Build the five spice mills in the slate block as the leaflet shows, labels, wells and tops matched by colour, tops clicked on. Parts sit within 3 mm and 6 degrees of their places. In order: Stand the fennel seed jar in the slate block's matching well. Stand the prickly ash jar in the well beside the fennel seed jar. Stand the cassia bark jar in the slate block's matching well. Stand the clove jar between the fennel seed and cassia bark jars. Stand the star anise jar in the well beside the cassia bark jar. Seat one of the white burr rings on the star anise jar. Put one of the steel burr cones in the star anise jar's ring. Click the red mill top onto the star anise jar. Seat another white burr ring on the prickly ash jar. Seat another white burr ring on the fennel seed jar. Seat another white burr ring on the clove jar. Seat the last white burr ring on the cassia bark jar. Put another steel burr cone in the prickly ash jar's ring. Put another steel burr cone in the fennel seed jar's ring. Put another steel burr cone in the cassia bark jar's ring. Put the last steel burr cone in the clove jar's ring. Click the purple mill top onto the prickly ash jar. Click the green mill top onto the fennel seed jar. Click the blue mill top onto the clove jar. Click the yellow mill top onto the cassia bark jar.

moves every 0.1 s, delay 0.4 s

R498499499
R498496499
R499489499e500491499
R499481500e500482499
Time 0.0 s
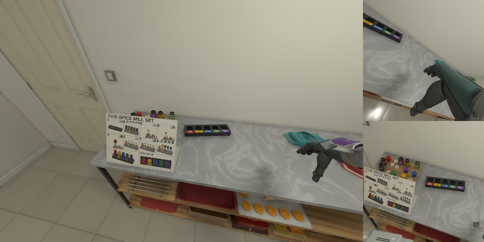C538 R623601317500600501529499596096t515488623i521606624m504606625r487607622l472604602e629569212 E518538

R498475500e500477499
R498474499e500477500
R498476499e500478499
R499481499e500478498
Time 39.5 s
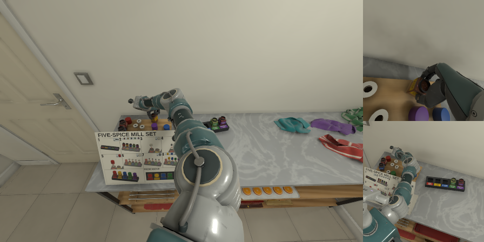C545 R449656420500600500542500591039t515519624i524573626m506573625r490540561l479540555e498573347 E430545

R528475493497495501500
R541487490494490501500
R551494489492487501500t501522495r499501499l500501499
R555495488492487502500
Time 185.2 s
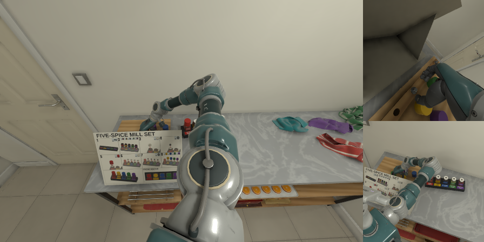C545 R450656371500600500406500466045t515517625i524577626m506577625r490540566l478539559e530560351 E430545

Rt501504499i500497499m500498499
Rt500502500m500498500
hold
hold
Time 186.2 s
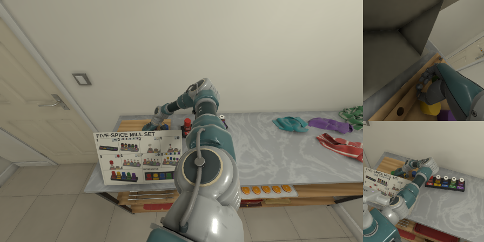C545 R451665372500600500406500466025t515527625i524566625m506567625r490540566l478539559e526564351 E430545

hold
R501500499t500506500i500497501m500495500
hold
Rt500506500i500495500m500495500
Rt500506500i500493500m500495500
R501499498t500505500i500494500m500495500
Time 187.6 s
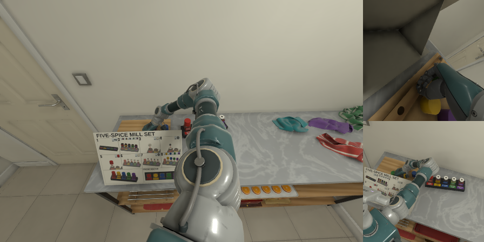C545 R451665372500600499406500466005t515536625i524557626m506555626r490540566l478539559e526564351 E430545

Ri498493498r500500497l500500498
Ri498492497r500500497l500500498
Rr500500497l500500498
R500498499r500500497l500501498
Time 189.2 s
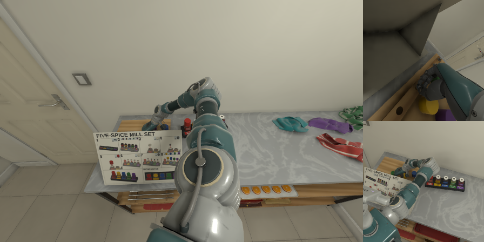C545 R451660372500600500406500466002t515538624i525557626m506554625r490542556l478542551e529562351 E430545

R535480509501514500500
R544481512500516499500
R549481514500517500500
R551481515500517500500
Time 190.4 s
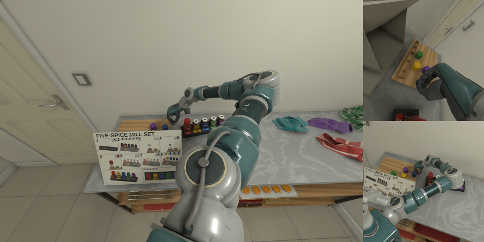C544 R496634387499600501401499516001t515539624i525557626m506554624r490543556l478542551e571548331 E430545

R548499515501518499500
R549500515501519499500
R550501515500519500500
R551502516501518500500
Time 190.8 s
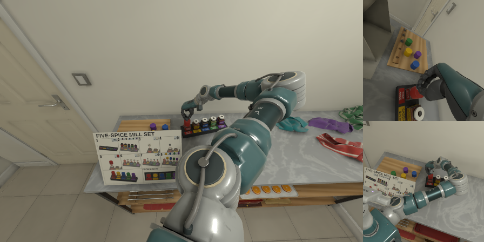C544 R520633395500600502410499544001t515539624i525557626m506554624r490543556l478542551e579545324 E430545

R551502516501518500500
R551502516501518499500t503512496i497489496m500498499
R550501516501518499500e500507502
R550501516501518499500e500511502
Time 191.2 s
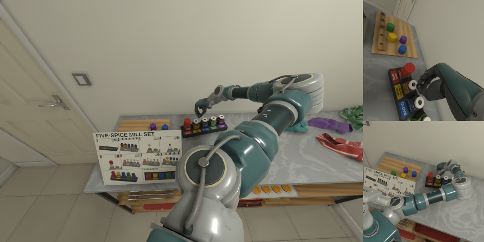C544 R542633403500600503425498567001t515539624i525557626m506554624r490543556l478542551e583546318 E430545

R544502514501516500500e500515501
R533503510501514500500e498511504
R522506507500510499500e496511506
R513511504e496517507
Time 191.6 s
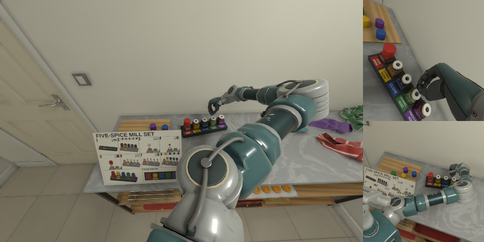C544 R564634410501600503446498584001t515539624i525557626m506554624r490543556l478542551e585548317 E430545

R506512502e496516507
R501506500e497510506
hold
hold
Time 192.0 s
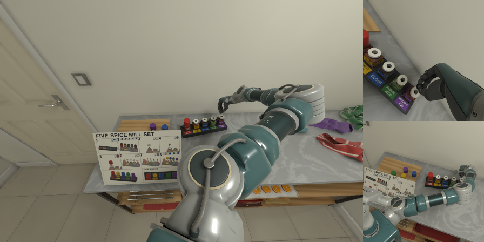C544 R576638414502600503459498591001t515539624i525557626m506554624r490543556l478542551e584553318 E430545

hold
hold
hold
R497500499
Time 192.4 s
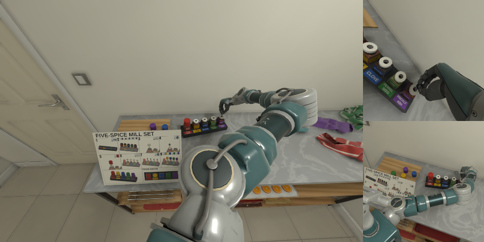C545 R577639414502600503458498591001t515539624i525557626m506554624r490543556l478542551e584554318 E430545

hold
R497499499
hold
Ri497488495
hold
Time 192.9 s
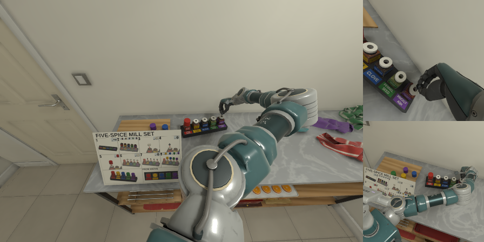C545 R576639415502600503458498591001t515539624i525557626m506554624r490543556l478542551e584554318 E430545

R500500499
R502501499
R502503499
R500505498
R499506498e499515500
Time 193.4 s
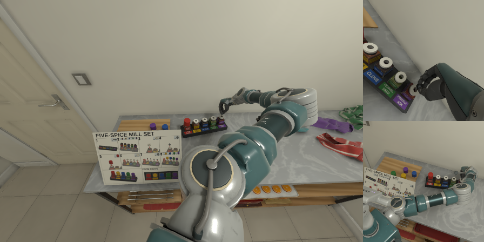C544 R576639415502600503458498591001t515539624i524557626m506554624r490543556l478542551e584554318 E430545

R498506499
R499505499
R498505499
R498504499
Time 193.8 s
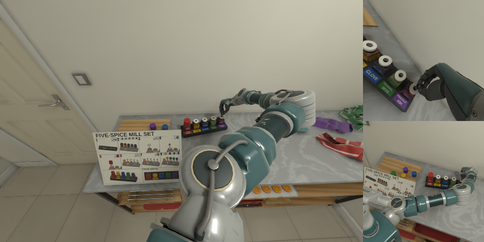C545 R577642415502600503458498591001t515539624i524557626m506554624r490543556l478542551e584558318 E430545

R498504499
R499505499
R499504499t504512496i497489496m501499500
R498502499
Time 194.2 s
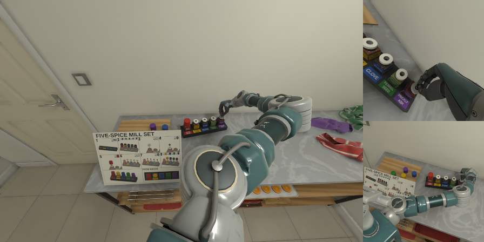C544 R577644415502600503458498591001t515539624i524557626m506554624r490543556l478542551e584560318 E430545

hold
hold
R498500499t501506498i498494498m500499500
Rt499500500i500499500m499500500
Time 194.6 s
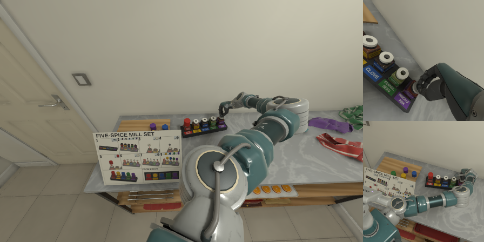C544 R577646415502600503458498591002t515539624i524557626m506554625r490543556l478542551e583562318 E430545

R498499498t500499500i500501500m500501500
R498497498t500499500i500502500m500502500
R496489498t501498500i500502500m501503500
R493480497t500498500i500502500m500504500
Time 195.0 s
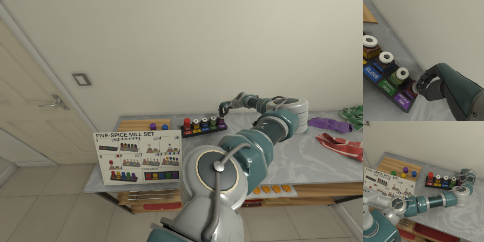C544 R577646415502600503458498591003t515538624i524557626m506554625r490543556l478542551e583562318 E430545

R486479494500497500500t500494500i499506499m500509500r500499504l500498502
R476484492500493500500t500494500i499505499r500499503l500499503
R463492489500489499500i499503500r500498506l501498505
R453497486500486499500r500499504l500500504
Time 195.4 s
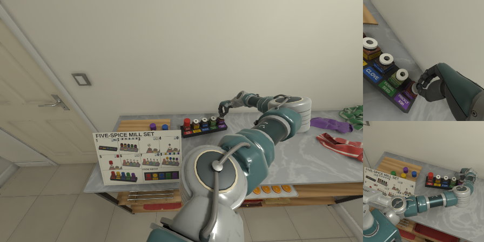C545 R576642414502600503458498591008t515535624i525560626m506557625r490543556l478542551e584558317 E430545

R448499485499485500500l500500502
R447498485499485500500i500499500r500500502l500500502e494494507
R447498484499484500500r500500502e493496509
R447498484500484500500r500500502e492498511
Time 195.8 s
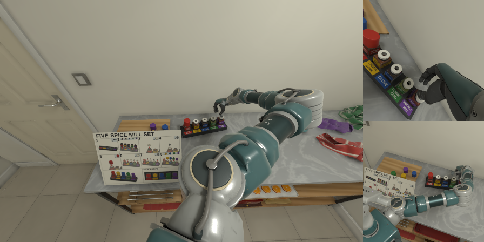C544 R562638410502600504445498584020t515530624i524565626m506565625r490541562l478540556e585553316 E430545

R448499484500485500500r500500502l500500501
R448499484499485500500
R447499484499484500500
R448500484499484500500l501500501
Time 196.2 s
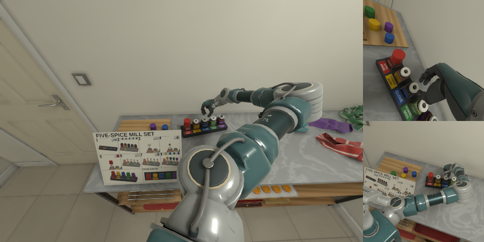C544 R538638403502600504426499567020t515530624i524564626m506565625r490541564l478540558e583550319 E430545

R448502485500484500500
R448503485500484500500l501499501
R448503484499484499500
R448504484499485499500
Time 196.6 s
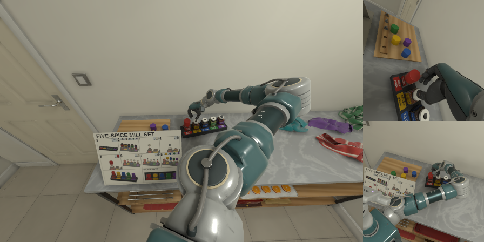C544 R518638397502600503414500550020t515530624i524564626m506565625r490541565l478540559e578549325 E430545

R448506484500485500500
R449507484500486500500
R450508484500486500500
R450508484499486500500
